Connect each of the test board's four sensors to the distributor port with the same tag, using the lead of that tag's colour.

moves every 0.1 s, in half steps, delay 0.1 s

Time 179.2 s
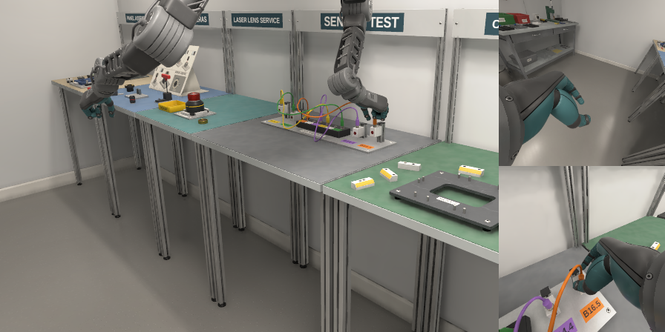C520 R602613663516581556597499475017t515525625i515570626m507544571r490540566e594525705 L382589624514579560599495484015t515474624i515432625m507456575r490460566e450526520

R475452451m499500502e485514490
R461434438e458520493
R451428437e434526494
R443430441e422528491
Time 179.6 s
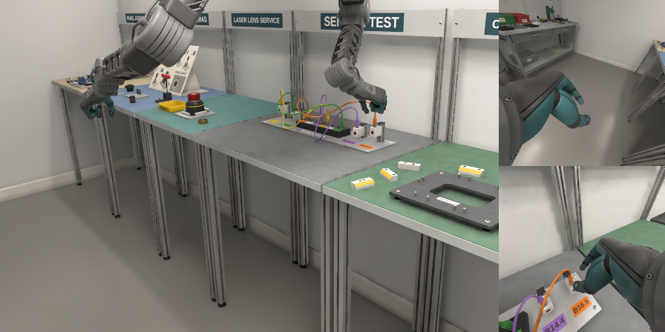C520 R597604653516581556597499475015t515526625i515569626m506543573r490540566e590527703 L382589624514579560599495484015t515474624i515432625m507456575r490460566e450526520

R449444454e422522489
R459460466e429514491
R474476481e452508493
R484486488e478506496
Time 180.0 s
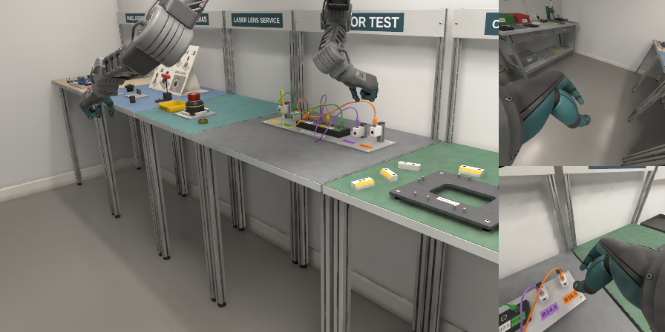C520 R587591643516581556597499475015t515526625i515569626m506543574r490540566e574532702 L382589624513579560599495484015t515474624i515432625m507456575r490460566e450526520

hold
hold
R500500500
hold
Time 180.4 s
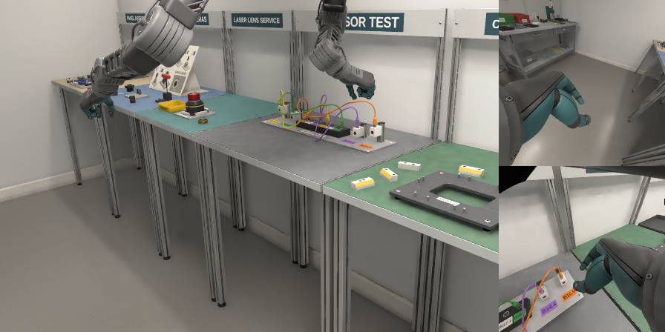C520 R585590642516581556597498475015t515526625i515569626m506543574r490540566e571533701 L382589624514579560599495484015t515474624i515432625m507456575r490460566e449526520

hold
hold
R501502502
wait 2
R500502500
hold
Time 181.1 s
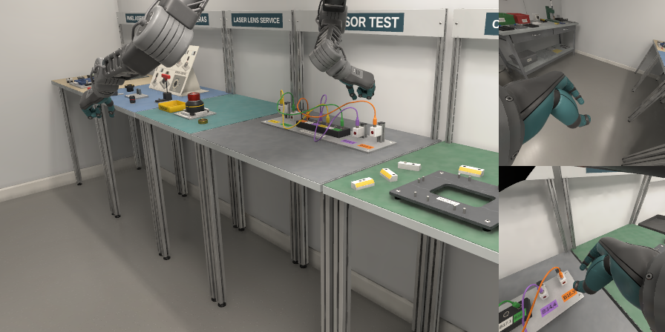C520 R585590642516581556597498475015t515526625i515569626m506543574r490540566e571533701 L382589624514579560599495484015t515474624i515432625m507456575r490460566e450526520

hold
hold
hold
hold
